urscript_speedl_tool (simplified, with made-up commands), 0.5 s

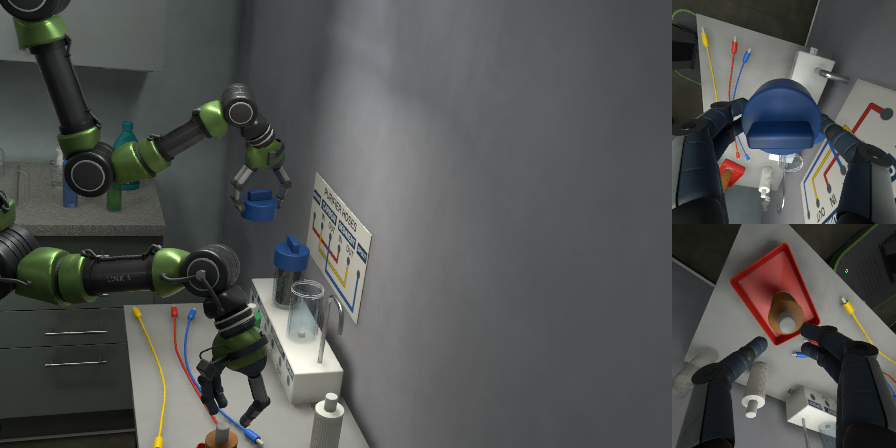R -70 713 969, -3 100 4, -86 -5 50, 36, tips 0 -27 146, 12 26 147, -12 26 147. L -95 575 1549, 0 100 0, 89 0 46, 71, tips 0 43 145, 12 -45 146, -12 -46 146. Base. Camera 881, 5 36 93, 99 -13 0

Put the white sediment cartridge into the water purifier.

right: speedl(in_tool([-0.192, -0.083, -0.029, 0.04, 0.02, -0.05]), a=5)
right: rq_move(182)
right: set_thumb([0.000, 0.000, 0.000])
right: set_index([0.000, 0.000, 0.000])
right: set_middle([0.000, 0.000, 0.000])
left: speedl(in_tool([0.000, 0.001, 0.000, 0.00, 0.00, 0.00]), a=5)
left: rq_move(141)
left: set_thumb([0.000, 0.000, 0.000])
left: set_index([0.000, 0.000, 0.000])
left: set_middle([0.000, 0.000, 0.000])
set_base([0.000, 0.000, 0.000])
